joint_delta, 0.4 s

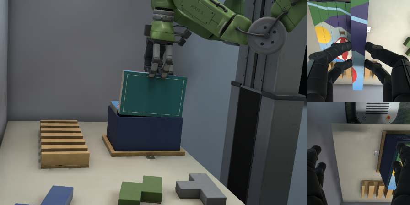R joints -4 -65 45 132 122 146 33, 200 -190 205, 0 0 -100, -4 100 0, 126, tips 18 -74 147, 18 74 147, -18 74 147, -18 -74 147. L joints -35 -54 74 99 108 160 54, 287 58 241, 5 0 -100, 1 100 0, 17, tips 19 16 145, 18 -17 146, -18 -17 146, -18 16 146. Torso joints 831. Camera 617 1116 372, -29 -94 -19, -96 28 9

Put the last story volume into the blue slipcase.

R501500499501501499500500 L526603337519579436542485t500476487i500537479m500536479r500464479
